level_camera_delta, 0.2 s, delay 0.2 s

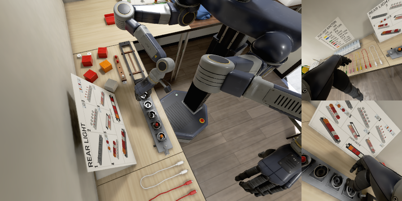R -13 715 414, 0 100 0, -94 0 -35, 10, tips 15 29 124, 15 65 125, 6 43 74, -10 40 66, -21 39 59. L 332 493 47, 0 100 0, 79 0 61, 96, tips 15 12 123, 21 -106 124, 4 -106 125, -13 -107 122, -28 -104 102. Base. Camera 792, 4 87 49, 100 -4 0

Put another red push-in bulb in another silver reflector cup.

R450500586500500500501t500499500i499501500m500500500r500500500l500500500 L500500501500500500500 B500500500
